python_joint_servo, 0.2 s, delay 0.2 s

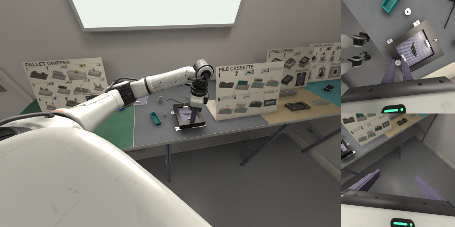R joints 47 130 -12 142 -58 62 36, 326 -328 324, 56 4 -83, 0 -100 -5, 128. L joints 68 32 -62 86 -110 104 160, 521 191 76, 0 0 -100, 92 40 0, 20. Torso joints 402. Base. Head 36 45. Camera 135 48 513, 57 42 -71, 59 -80 0
right.servo_j([0.826, 2.265, -0.217, 2.471, -1.017, 1.086, 0.624])
right.gripper.move(0.128)
left.servo_j([1.181, 0.560, -1.078, 1.496, -1.928, 1.808, 2.792])
left.gripper.move(0.020)
torso.move(0.402)
base.move(0.000, 0.000, 0.000)
head.move(0.636, 0.785)

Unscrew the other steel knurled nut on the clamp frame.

left.servo_j([1.182, 0.560, -1.080, 1.496, -1.927, 1.807, 2.780])
left.gripper.move(0.035)
head.move(0.634, 0.784)
